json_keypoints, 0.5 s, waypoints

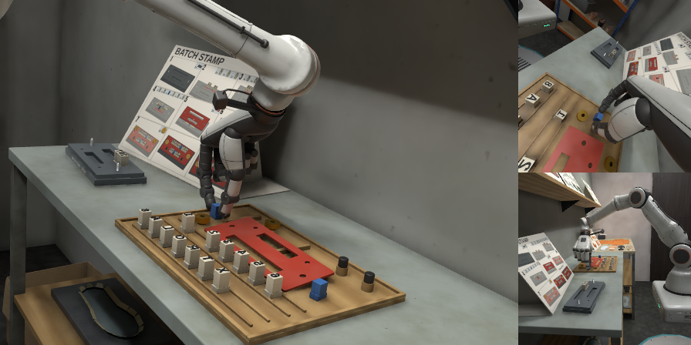R 583 -195 38, 1 -5 -100, 2 100 -5, 9, tips 29 44 177, 30 90 178, 7 58 91, -14 54 83, -30 53 77. Base. Camera 15 -1037 388, 58 76 -27, 81 -58 12
{"arm": {"points": [581.4, -188.8, 157.9, 582.3, -209.8, 38.9, 582.8, -180.9, 37.3], "thumb": [29.0, 43.6, 176.9], "index": [30.0, 90.0, 177.7], "middle": [7.3, 57.5, 90.8], "ring": [-13.6, 53.5, 83.2], "little": [-30.2, 53.3, 77.5]}, "base": [0.0, 0.0, 0.000]}

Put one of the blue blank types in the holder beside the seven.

{"arm": {"points": [581.4, -188.7, 158.0, 582.5, -205.4, 38.7, 582.8, -185.3, 37.6], "thumb": [29.0, 49.6, 176.9], "index": [29.1, 80.1, 178.1], "middle": [7.4, 57.6, 90.8], "ring": [-13.7, 53.6, 83.1], "little": [-29.3, 53.2, 78.2]}}
